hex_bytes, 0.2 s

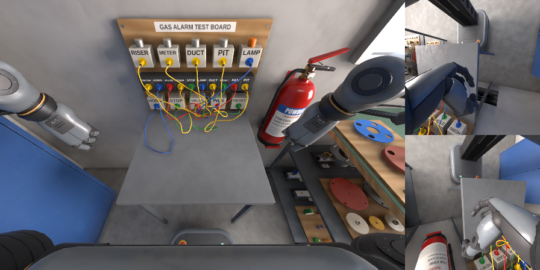R 300 323 280, 29 73 62, -64 63 -44, 40, tips 17 8 117, 27 85 119, 6 44 75, -13 40 67. L -372 326 281, -30 73 62, -63 -64 44, 7, tips 17 -30 107, 25 -62 109, 6 -44 75, -13 -40 67. Base. Head 0 50. Camera 1281, 0 76 65, 100 0 0

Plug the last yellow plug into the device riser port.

83F7DD81B80E7FB7F6962800800800800800800800800800800800800800800800800800800ED7800800800800800800800800800800800800800800800800800
